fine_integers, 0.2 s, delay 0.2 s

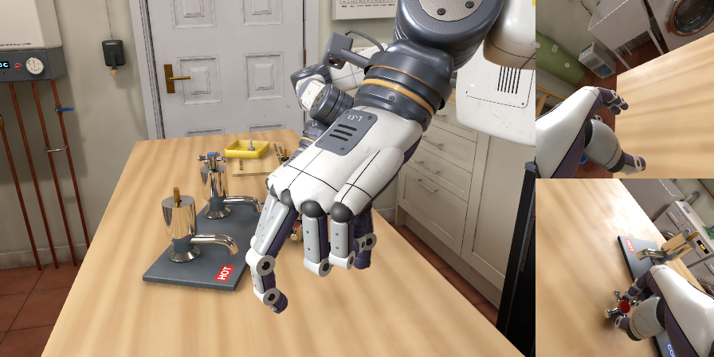R 545 41 26, 0 0 -100, 94 34 0, 7, tips 15 32 124, 15 63 125, 6 44 68, -9 40 60, -21 39 54. L 634 391 172, 0 0 -100, -96 -29 0, 77, tips 15 -1 125, 24 -93 126, 6 -93 125, -10 -41 66, -21 -39 60. Base. Camera 742 671 368, -22 -91 -35, -97 25 -4
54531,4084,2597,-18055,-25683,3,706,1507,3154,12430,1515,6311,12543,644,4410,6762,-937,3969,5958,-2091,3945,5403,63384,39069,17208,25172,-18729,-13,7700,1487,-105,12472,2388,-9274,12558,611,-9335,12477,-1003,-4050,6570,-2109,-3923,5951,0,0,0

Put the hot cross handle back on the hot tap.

61373,4354,10292,-18295,-25520,-11,0,1611,4342,12085,1716,5204,12188,647,4413,6363,-973,4107,5698,-2086,4036,5241,63387,39100,17191,25172,-18730,-12,7711,1483,-102,12468,2388,-9362,12556,605,-9386,12545,-1006,-4050,6566,-2078,-3926,5968,-3,-2,0
